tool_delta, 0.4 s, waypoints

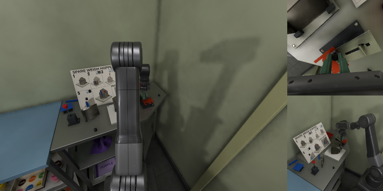R 6 521 698, 0 100 0, 18 0 98, 17. Base. Camera 601, 0 59 81, 100 0 0

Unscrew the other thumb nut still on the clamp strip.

R500499500500500389493 B500500500
